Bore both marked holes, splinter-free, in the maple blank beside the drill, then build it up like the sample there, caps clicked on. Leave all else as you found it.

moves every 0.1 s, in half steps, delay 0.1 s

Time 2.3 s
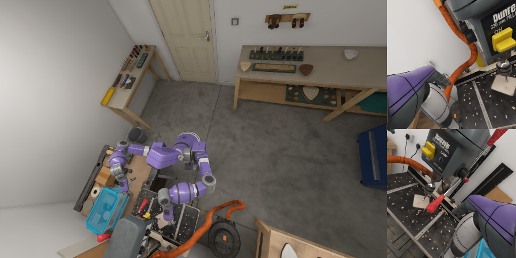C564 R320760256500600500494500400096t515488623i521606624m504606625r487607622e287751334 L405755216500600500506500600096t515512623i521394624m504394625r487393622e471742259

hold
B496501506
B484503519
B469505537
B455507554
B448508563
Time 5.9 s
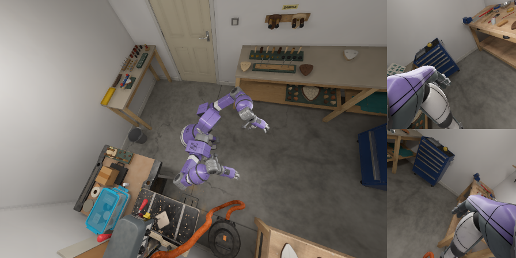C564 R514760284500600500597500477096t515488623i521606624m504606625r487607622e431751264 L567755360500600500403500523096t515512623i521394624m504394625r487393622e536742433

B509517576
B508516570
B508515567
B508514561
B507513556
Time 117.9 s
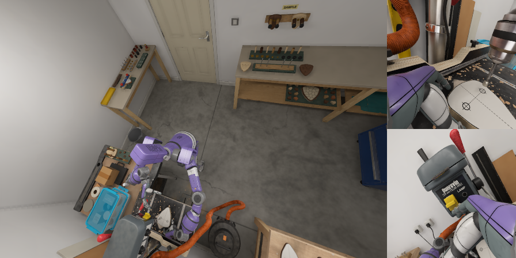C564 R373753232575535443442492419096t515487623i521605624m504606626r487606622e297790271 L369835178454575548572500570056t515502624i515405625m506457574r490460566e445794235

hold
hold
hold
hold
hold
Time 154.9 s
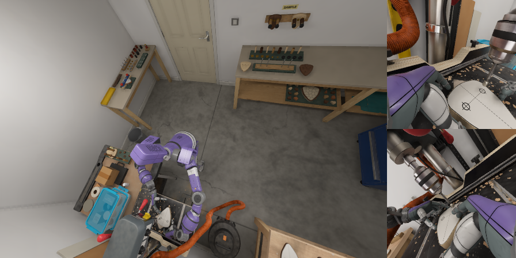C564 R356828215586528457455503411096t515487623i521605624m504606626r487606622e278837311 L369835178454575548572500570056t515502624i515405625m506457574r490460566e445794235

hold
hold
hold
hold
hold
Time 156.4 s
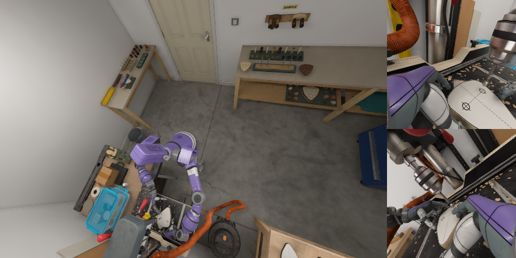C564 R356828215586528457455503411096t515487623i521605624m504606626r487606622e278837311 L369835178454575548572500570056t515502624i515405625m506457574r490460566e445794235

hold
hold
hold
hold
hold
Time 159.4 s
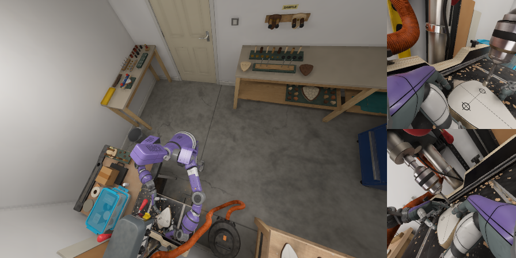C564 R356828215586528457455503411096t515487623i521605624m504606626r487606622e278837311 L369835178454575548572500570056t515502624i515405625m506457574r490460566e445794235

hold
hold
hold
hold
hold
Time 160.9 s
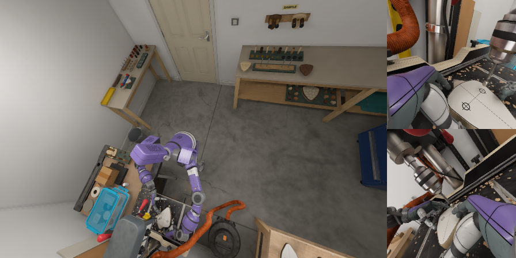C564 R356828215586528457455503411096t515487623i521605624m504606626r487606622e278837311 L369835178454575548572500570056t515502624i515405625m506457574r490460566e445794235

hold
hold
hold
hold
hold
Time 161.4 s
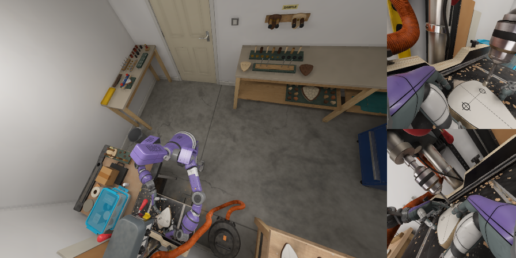C564 R356828215586528457455503411096t515487623i521605624m504606626r487606622e278837311 L369835178454575548572500570056t515502624i515405625m506457574r490460566e445794235

hold
hold
hold
hold
hold
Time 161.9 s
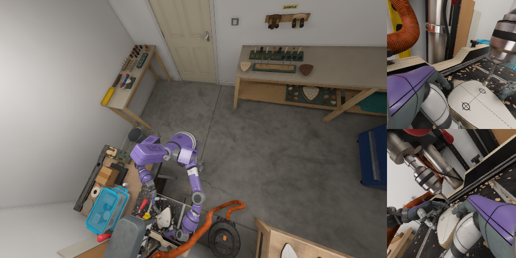C564 R356828215586528457455503411096t515487623i521605624m504606626r487606622e278837311 L369835178454575548572500570056t515502624i515405625m506457574r490460566e445794235

hold
hold
hold
hold
hold
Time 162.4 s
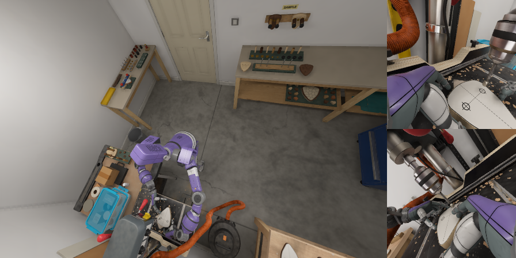C564 R356828215586528457455503411096t515487623i521605624m504606626r487606622e278837311 L369835178454575548572500570056t515502624i515405625m506457574r490460566e445794235

hold
hold
hold
hold
hold
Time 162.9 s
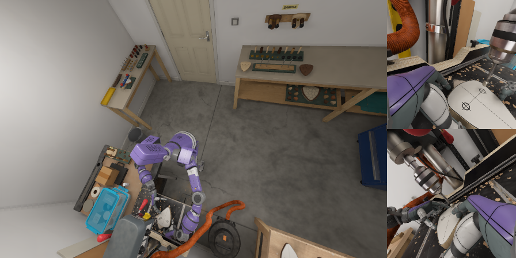C564 R356828215586528457455503411096t515487623i521605624m504606626r487606622e278837311 L369835178454575548572500570056t515502624i515405625m506457574r490460566e445794235

hold
hold
hold
hold
hold
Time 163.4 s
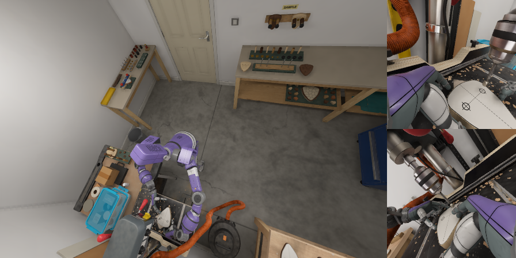C564 R356828215586528457455503411096t515487623i521605624m504606626r487606622e278837311 L369835178454575548572500570056t515502624i515405625m506457574r490460566e445794235

hold
R503500497
R505500495
hold
hold
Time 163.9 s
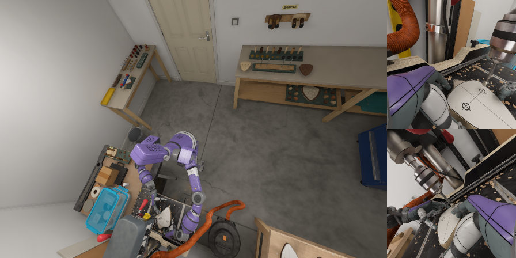C564 R357828214586528457455503411096t515487623i521605624m504606626r487606622e279837310 L369835178454575548572500570056t515502624i515405625m506457574r490460566e445794235

R498500502
hold
R498500502
hold
R498500500
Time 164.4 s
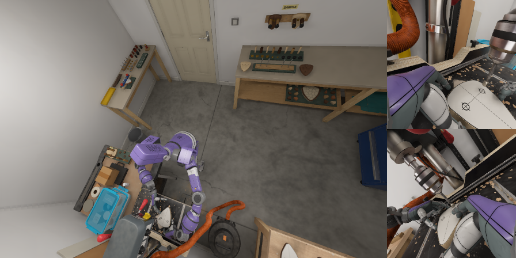C564 R357828215586528457455503411096t515487623i521605624m504606626r487606622e279837311 L369835178454575548572500570056t515502624i515405625m506457574r490460566e445794235

hold
hold
hold
hold
hold
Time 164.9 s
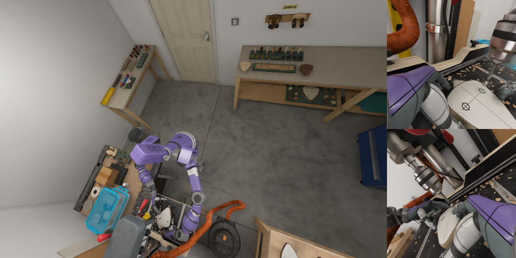C564 R356828215586528457455503411096t515487623i521605624m504606626r487606622e278837311 L369835178454575548572500570056t515502624i515405625m506457574r490460566e445794235

hold
hold
hold
hold
hold
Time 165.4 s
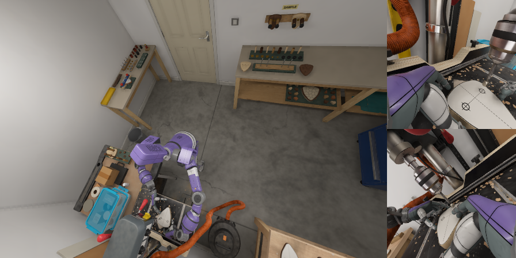C564 R356828215586528457455503411096t515487623i521605624m504606626r487606622e278837311 L369835178454575548572500570056t515502624i515405625m506457574r490460566e445794235

hold
hold
hold
hold
hold
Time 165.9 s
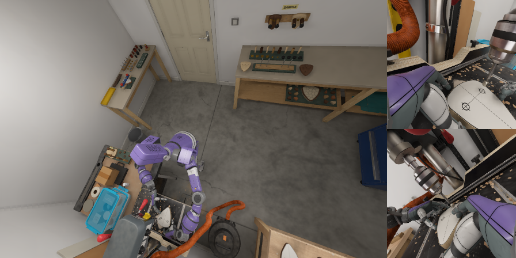C564 R356828215586528457455503411096t515487623i521605624m504606626r487606622e278837311 L369835178454575548572500570056t515502624i515405625m506457574r490460566e445794235

hold
hold
hold
hold
hold
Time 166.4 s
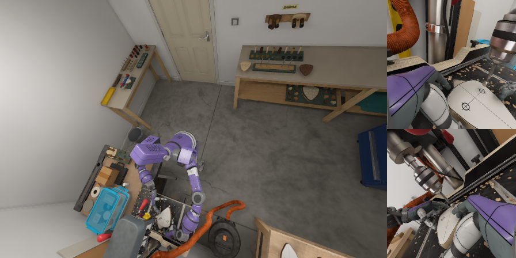C564 R356828215586528457455503411096t515487623i521605624m504606626r487606622e278837311 L369835178454575548572500570056t515502624i515405625m506457574r490460566e445794235

hold
hold
hold
hold
hold
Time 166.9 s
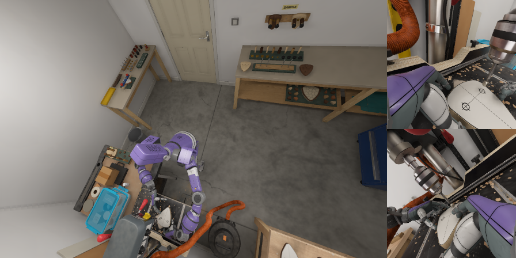C564 R356828215586528457455503411096t515487623i521605624m504606626r487606622e278837311 L369835178454575548572500570056t515502624i515405625m506457574r490460566e445794235

hold
hold
hold
hold
hold
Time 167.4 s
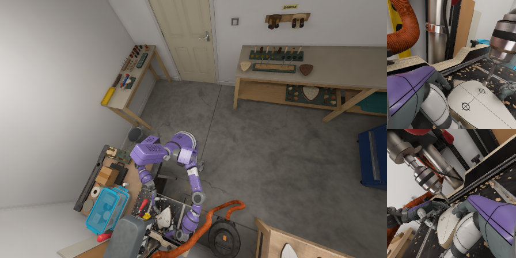C564 R356828215586528457455503411096t515487623i521605624m504606626r487606622e278837311 L369835178454575548572500570056t515502624i515405625m506457574r490460566e445794235

hold
hold
hold
hold
hold
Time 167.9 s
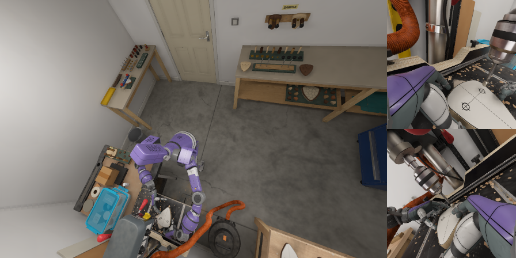C564 R356828215586528457455503411096t515487623i521605624m504606626r487606622e278837311 L369835178454575548572500570056t515502624i515405625m506457574r490460566e445794235

hold
hold
hold
hold
hold
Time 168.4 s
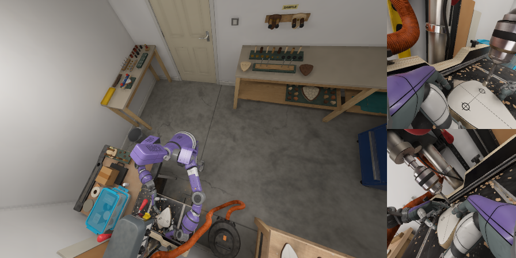C564 R356828215586528457455503411096t515487623i521605624m504606626r487606622e278837311 L369835178454575548572500570056t515502624i515405625m506457574r490460566e445794235

hold
hold
hold
hold
hold
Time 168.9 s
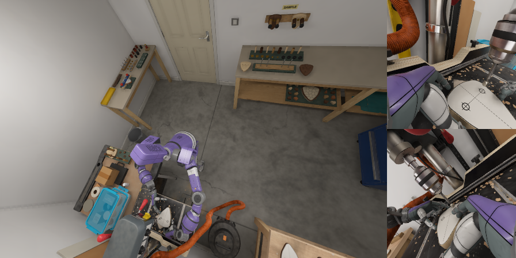C564 R356828215586528457455503411096t515487623i521605624m504606626r487606622e278837311 L369835178454575548572500570056t515502624i515405625m506457574r490460566e445794235

hold
hold
hold
hold
hold
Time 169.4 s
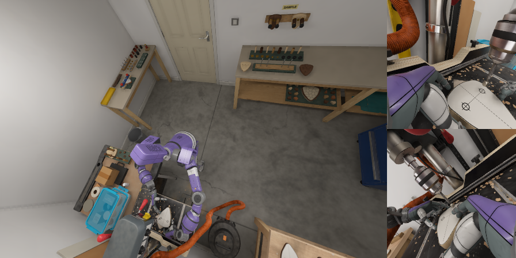C564 R356828215586528457455503411096t515487623i521605624m504606626r487606622e278837311 L369835178454575548572500570056t515502624i515405625m506457574r490460566e445794235

hold
hold
hold
hold
hold
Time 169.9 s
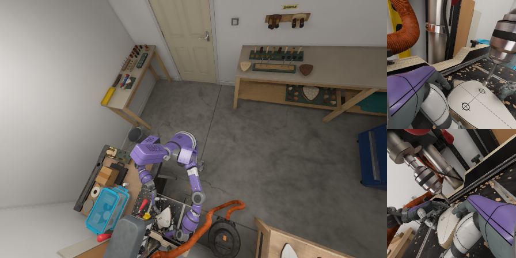C564 R356828215586528457455503411096t515487623i521605624m504606626r487606622e278837311 L369835178454575548572500570056t515502624i515405625m506457574r490460566e445794235

hold
hold
hold
hold
hold
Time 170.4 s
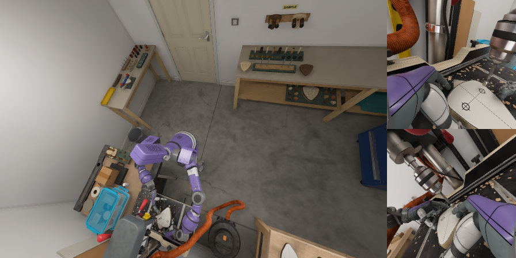C564 R356828215586528457455503411096t515487623i521605624m504606626r487606622e278837311 L369835178454575548572500570056t515502624i515405625m506457574r490460566e445794235

hold
hold
hold
hold
hold
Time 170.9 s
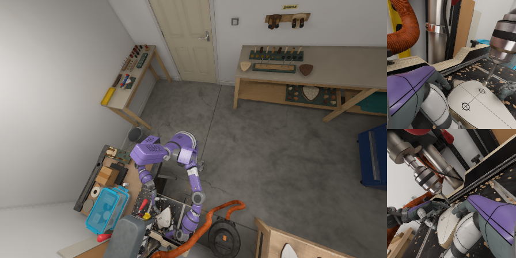C564 R356828215586528457455503411096t515487623i521605624m504606626r487606622e278837311 L369835178454575548572500570056t515502624i515405625m506457574r490460566e445794235

hold
hold
hold
hold
hold
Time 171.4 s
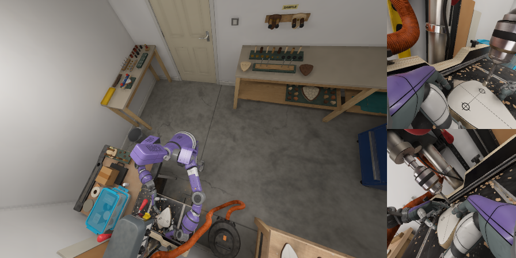C564 R356828215586528457455503411096t515487623i521605624m504606626r487606622e278837311 L369835178454575548572500570056t515502624i515405625m506457574r490460566e445794235

hold
hold
hold
hold
hold
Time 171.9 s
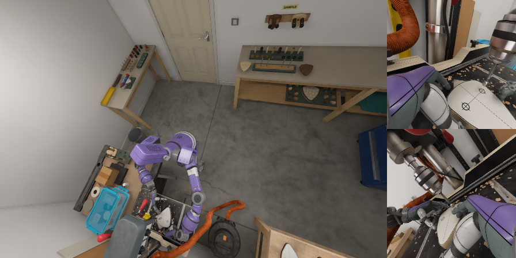C564 R356828215586528457455503411096t515487623i521605624m504606626r487606622e278837311 L369835178454575548572500570056t515502624i515405625m506457574r490460566e445794235

hold
hold
hold
hold
hold
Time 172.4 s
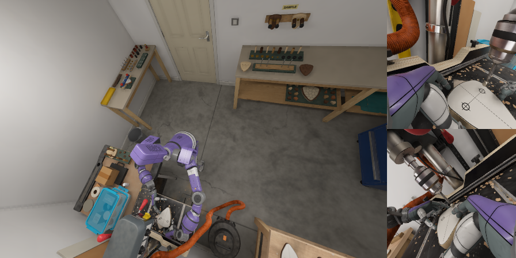C564 R356828215586528457455503411096t515487623i521605624m504606626r487606622e278837311 L369835178454575548572500570056t515502624i515405625m506457574r490460566e445794235

hold
hold
hold
hold
hold
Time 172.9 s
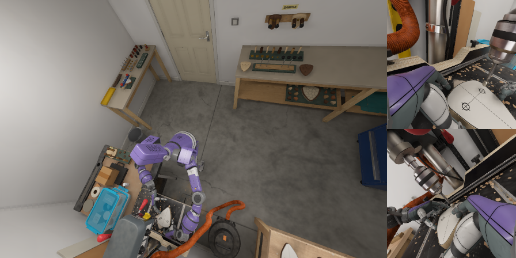C564 R356828215586528457455503411096t515487623i521605624m504606626r487606622e278837311 L369835178454575548572500570056t515502624i515405625m506457574r490460566e445794235

hold
hold
hold
hold
hold
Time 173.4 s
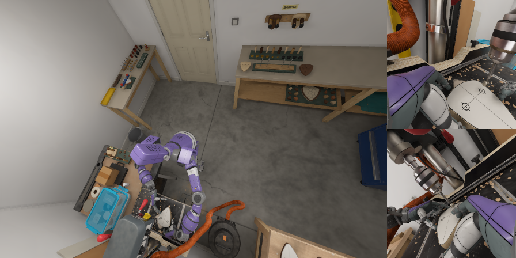C564 R356828215586528457455503411096t515487623i521605624m504606626r487606622e278837311 L369835178454575548572500570056t515502624i515405625m506457574r490460566e445794235

hold
hold
hold
hold
hold
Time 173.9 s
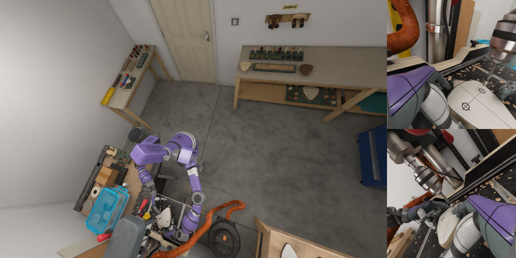C564 R356828215586528457455503411096t515487623i521605624m504606626r487606622e278837311 L369835178454575548572500570056t515502624i515405625m506457574r490460566e445794235

hold
hold
hold
hold
hold
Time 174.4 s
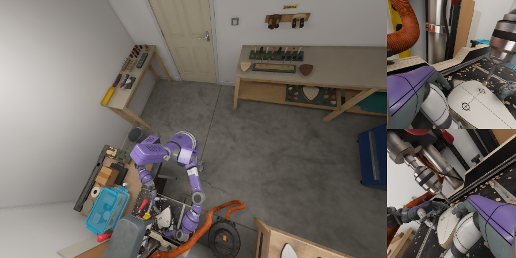C564 R356828215586528457455503411096t515487623i521605624m504606626r487606622e278837311 L369835178454575548572500570056t515502624i515405625m506457574r490460566e445794235

hold
hold
hold
hold
hold
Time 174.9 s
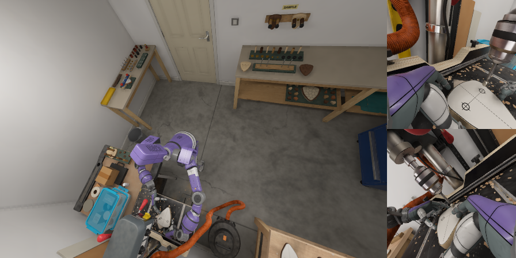C564 R356828215586528457455503411096t515487623i521605624m504606626r487606622e278837311 L369835178454575548572500570056t515502624i515405625m506457574r490460566e445794235

hold
hold
hold
hold
hold
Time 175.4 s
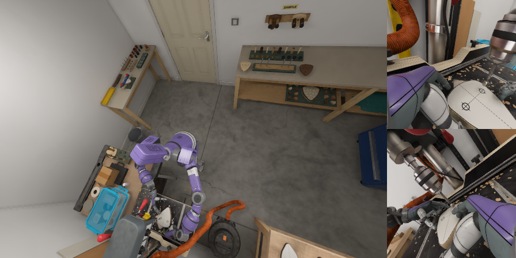C564 R356828215586528457455503411096t515487623i521605624m504606626r487606622e278837311 L369835178454575548572500570056t515502624i515405625m506457574r490460566e445794235

hold
hold
hold
hold
hold
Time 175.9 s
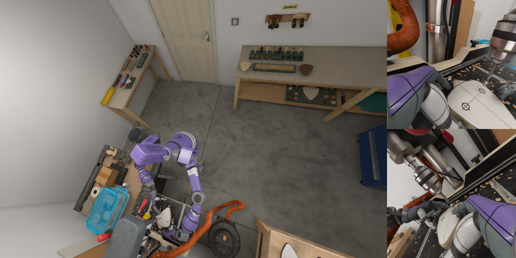C564 R356828215586528457455503411096t515487623i521605624m504606626r487606622e278837311 L369835178454575548572500570056t515502624i515405625m506457574r490460566e445794235

hold
hold
hold
hold
hold
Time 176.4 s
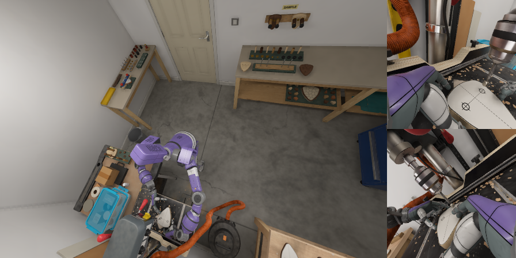C564 R356828215586528457455503411096t515487623i521605624m504606626r487606622e278837311 L369835178454575548572500570056t515502624i515405625m506457574r490460566e445794235

hold
hold
hold
hold
hold
